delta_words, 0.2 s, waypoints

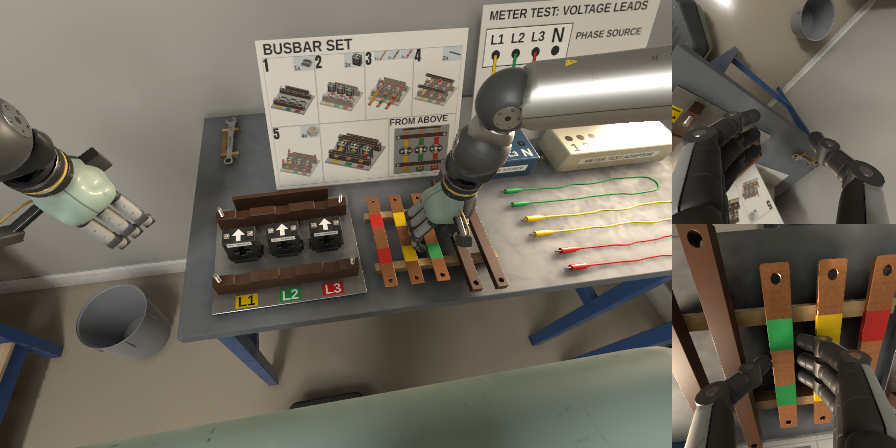R 190 564 352, -7 100 -1, -99 -7 -12, 29, tips 0 -24 144, 23 23 147, 0 23 146, -23 23 146. L -341 418 303, -9 94 32, -74 -28 62, 54, tips 0 37 145, 23 -35 147, 0 -35 147, -23 -35 147. Base. Head -9 56. Camera 592, 0 83 56, 100 0 0

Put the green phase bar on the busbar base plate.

R right 0 close 8t500504500i500494499m500497500r500497500 L right 0 open 1t500500500i500500500m500500500r500500500 B500500500 E501500
